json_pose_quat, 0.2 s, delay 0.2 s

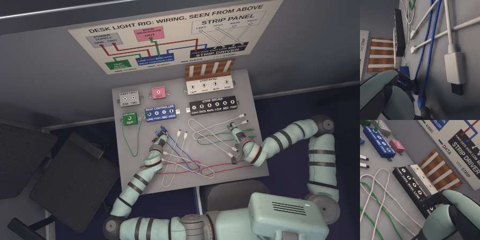R 420 -4 120, 0 0 -100, 98 18 0, 81, tips 13 -10 103, 18 89 104, 3 90 105. L 488 350 4, 48 35 -80, -60 80 -1, 15, tips 14 -20 91, 14 -59 92, 5 -36 62. Base. Camera 355 237 1150, 17 -1 -99, -14 -99 -2
{"right": {"position": [0.420, -0.004, 0.120], "rotation": [0.001, 0.641, 0.767, -0.001], "gripper": 0.081, "thumb": [0.013, -0.010, 0.103], "index": [0.018, 0.089, 0.104], "middle": [0.003, 0.090, 0.105]}, "left": {"position": [0.488, 0.350, 0.004], "rotation": [0.301, -0.300, 0.900, 0.097], "gripper": 0.015, "thumb": [0.014, -0.020, 0.091], "index": [0.014, -0.059, 0.092], "middle": [0.005, -0.036, 0.062]}, "base": [0.000, 0.000, 0.000]}

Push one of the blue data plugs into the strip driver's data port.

{"right": {"position": [0.421, -0.004, 0.120]}, "left": {"position": [0.487, 0.351, 0.001], "rotation": [0.299, -0.299, 0.901, 0.100], "middle": [0.005, -0.037, 0.062]}}
